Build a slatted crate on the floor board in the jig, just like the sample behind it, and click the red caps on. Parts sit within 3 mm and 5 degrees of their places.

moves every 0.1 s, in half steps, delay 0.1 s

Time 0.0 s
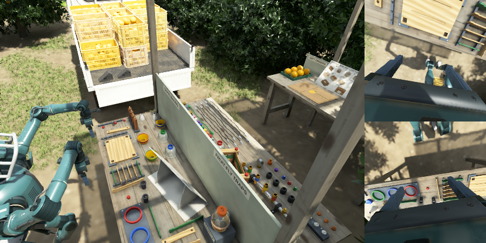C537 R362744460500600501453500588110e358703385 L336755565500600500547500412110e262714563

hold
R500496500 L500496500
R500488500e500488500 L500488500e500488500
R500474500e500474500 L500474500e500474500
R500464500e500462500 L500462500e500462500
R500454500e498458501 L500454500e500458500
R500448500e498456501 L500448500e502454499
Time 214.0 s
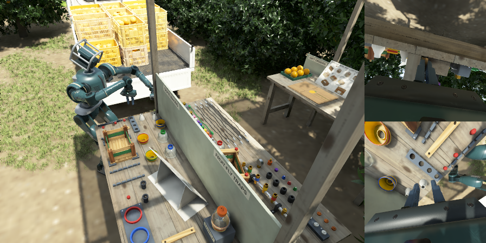C537 R387762666500600499403500524030e326725625 L436816744535536413593501538005e365766838

L512500505500516500500
L514502504501516502500
L513500502500514500500
L513500499500512500500
L513500497500512500500
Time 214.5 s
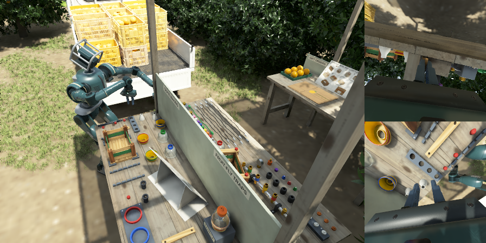C537 R387762666500600499403500524030e326725625 L439815746522536410597501524005e368766834

L513500494500512500500
L506502492
L502500490
L501500489500498500500
L499500487500496500500
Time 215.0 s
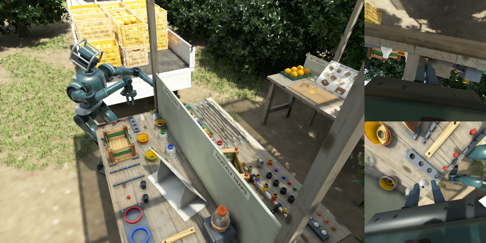C537 R387762666500600499403500524030e326725625 L441815745516537408598501518005e371767830

L499500487
L499500490500498500500
L501500489500498500500
L501500489500496500500
L501500489
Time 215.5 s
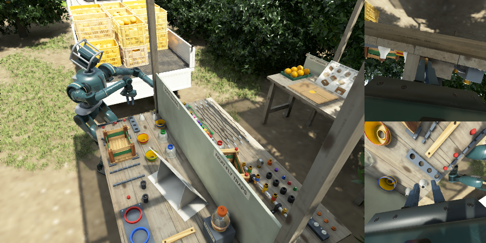C537 R387762666500600499403500524030e326725625 L441816741519537409598501521005e371767829

L499500490500498500500
L498500491500496500500
L496498495500494500500
L494500500500492500500
L494500500500492500500
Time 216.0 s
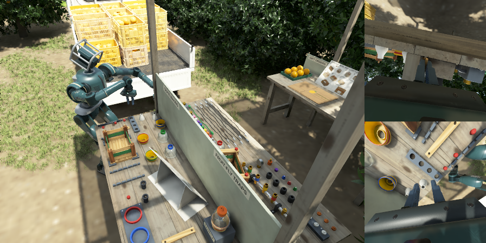C537 R387762666500600499403500524030e326725625 L440815739522537410597501524005e371767829

L493500498500492500500
L494500500500492500500
L493502501500492500500
L493500498500492500500
L493500498500492500500
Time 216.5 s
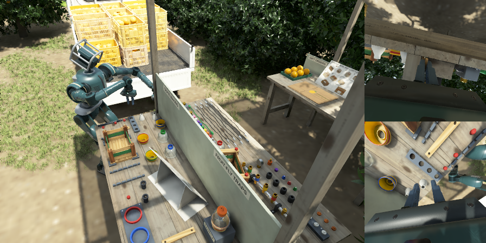C537 R387762666500600499403500524030e326725625 L439816739529537412595501532005e369767832

L494500500500492500500
L497500500
hold
hold
hold
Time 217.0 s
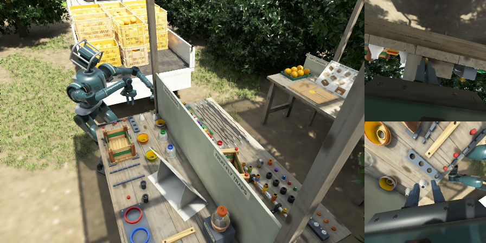C537 R387762666500600499403500524030e326725625 L438816739533537413593500536005e368766834

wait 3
L499490498
L496480498501500502500
L496472498504500502500e507470505
L499472498e507466505
L502472499503500500500
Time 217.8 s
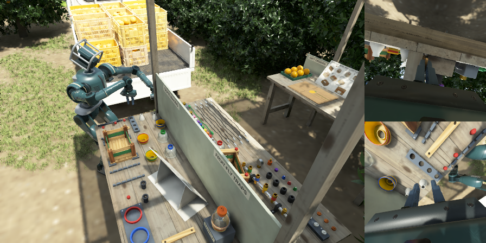C537 R387762666500600499403500524030e326725625 L437812738533538414593501536005e369763834

L500474497503500500500
L500472497504500502500
L500472500
L500474500501500502500
L502476496503500500500
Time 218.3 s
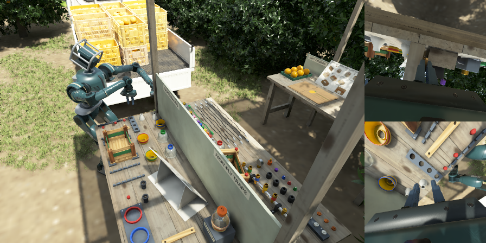C537 R387762666500600499403500524030e326725625 L437805738533541415593500536005e370756835

L505484488
L510492478500498500500
L510500475
L512500474500498500500
L512500474
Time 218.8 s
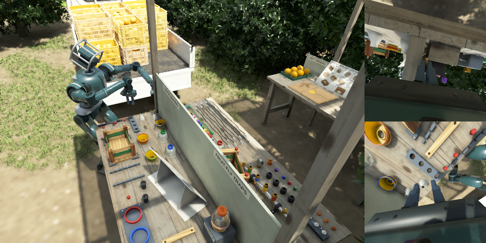C537 R387762666500600499403500524030e326725625 L439801734533542415593501537005e372753833

L510500475500498500500
L508506482500498500500
L505512488500498500500
L503510495
hold
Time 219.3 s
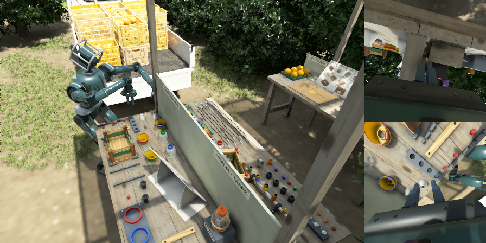C537 R387762666500600499403500524030e326725625 L441802729535542416592500538005e376753828

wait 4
L500500500
hold
hold
L502504499
L503510500
L501510502
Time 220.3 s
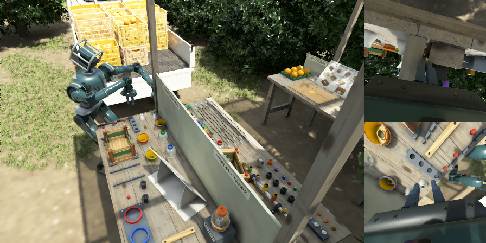C537 R387762666500600499403500524030e326725625 L442803729535542416592500538005e376754828

L501508502
L500506503
L498504504
L497502508
L495500512
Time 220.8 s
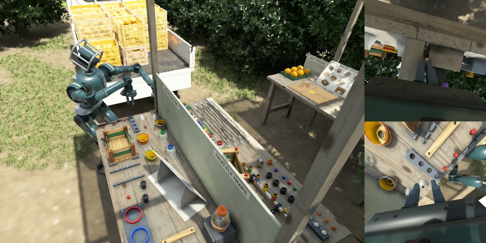C537 R387762666500600499403500524030e326725625 L442805729535542416592500538005e376756828

L493500517
L491500521
L491500521
L491500521
L491500521
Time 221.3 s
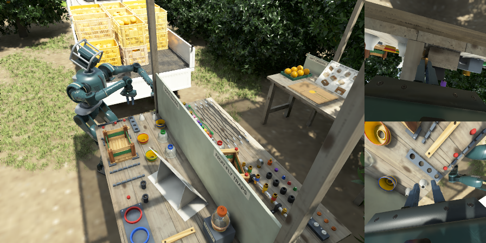C537 R387762666500600499403500524030e326725625 L440805733535542416592500538005e373756831

L490502519
L491502521
L491502521
L491500521
L493500519
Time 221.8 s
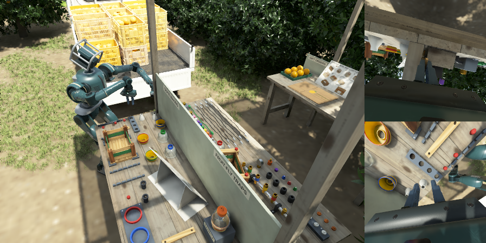C537 R387762666500600499403500524030e326725625 L438805739535542416592500538005e370756836

L493500519
L491500521
L491500521
L494500518
L496500511
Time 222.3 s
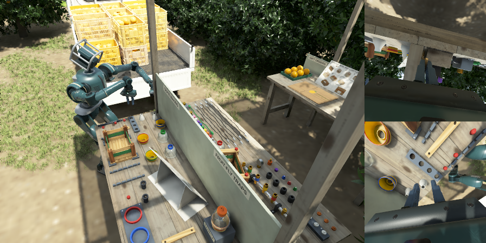C537 R387762666500600499403500524030e326725625 L435805744535542416592500538005e366755839

hold
L500500500
hold
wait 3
L500494500
L500490497
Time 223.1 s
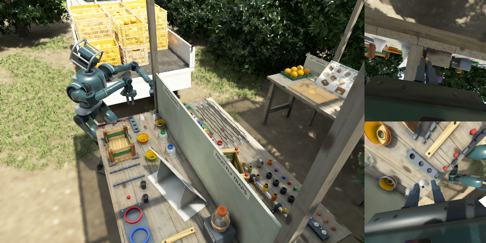C537 R387762666500600499403500524030e326725625 L435805745535542416592500538005e365755840

L503492492
L507496483501500502500
L510500478
L510498475
L509500477
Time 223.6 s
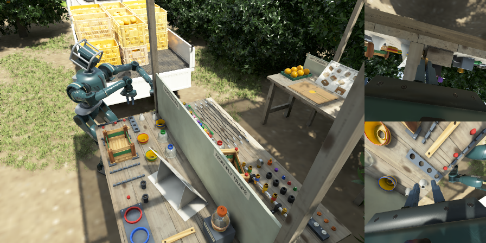C537 R387762666500600499403500524030e326725625 L437804742534543416592501538005e367754838

L509500477
L512500477
L512500477
L510502481
L507504486
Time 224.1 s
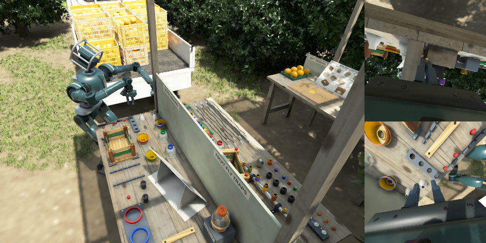C537 R387762666500600499403500524030e326725625 L439804736534543416592501538005e372754834

L503508492
L500510497
L500508500
L500506500
hold
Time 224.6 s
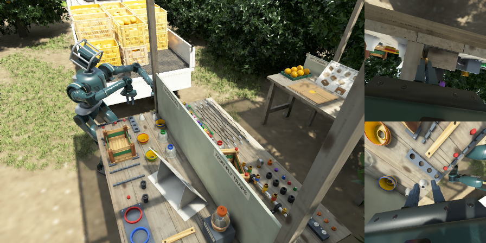C537 R387762666500600499403500524030e326725625 L440806734534543416592501538005e373756832

L500504500
L500504500
hold
hold
hold
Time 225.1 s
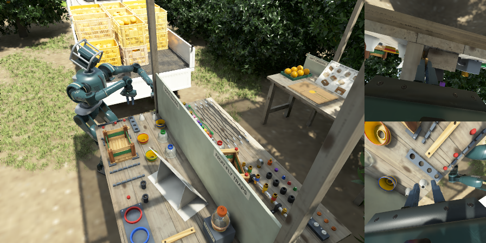C537 R387762666500600499403500524030e326725625 L440806734535542416592501539005e373757832

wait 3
L500502503
L498502507
L497502508
L497500508
L497500508
L497500508
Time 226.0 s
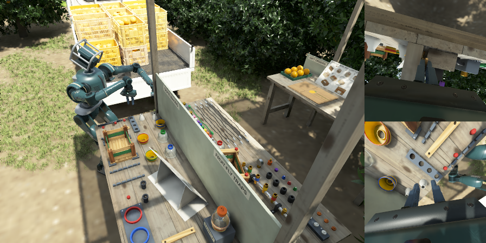C537 R387762666500600499403500524030e326725625 L439806735535542416592501538005e372757833

L497502508
L498502507
L498502507
L495502507
L495502507
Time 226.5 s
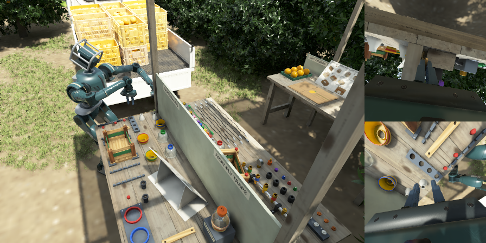C537 R387762666500600499403500524030e326725625 L439806737535542416592501538005e371757834

L497502508
L498500510
L497500508
L498500507
L497502505
